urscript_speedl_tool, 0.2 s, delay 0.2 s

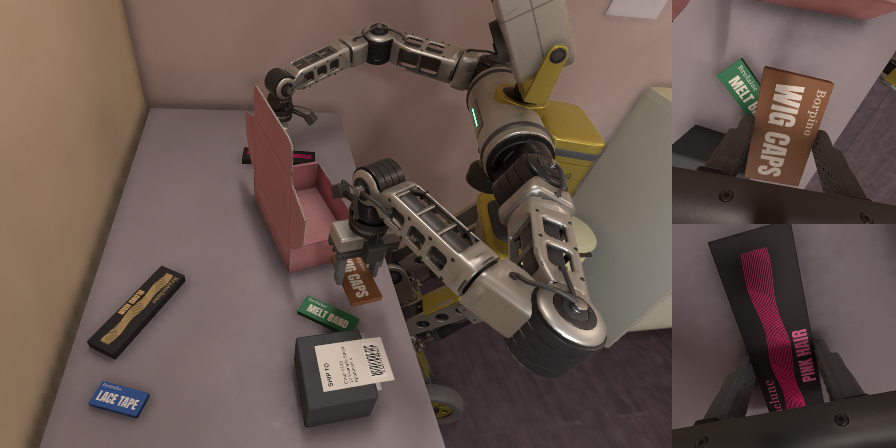R -83 659 947, 0 100 0, 5 0 -100, 56. L 103 564 466, -1 100 0, 94 1 34, 57. Base. Camera 676, 8 69 72, 99 -12 0

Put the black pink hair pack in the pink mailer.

speedl(in_tool([-0.001, 0.001, -0.109, 0.00, 0.00, 0.00]), a=5) # right
rq_move(137) # right
speedl(in_tool([0.274, -0.014, -0.002, -0.02, -0.01, -0.10]), a=5) # left
rq_move(134) # left
set_base([0.000, 0.000, 0.00])
